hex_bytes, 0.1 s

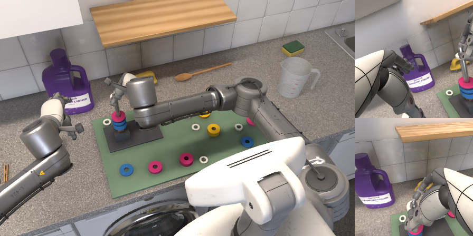R -189 810 760, -57 82 11, 19 0 98, 12, tips 17 32 123, 18 71 124, 7 49 68, -11 47 60. L -311 808 660, 13 91 40, 34 34 -88, 104, tips 9 10 133, 25 -112 135, 6 -113 135, -11 -113 131. Camera 1054, 2 77 64, 100 -3 0

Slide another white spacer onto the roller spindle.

7727FC8C6800800800FFF800800800800800800800800800800800800800800800800800800000800800800800800800800800800800800800
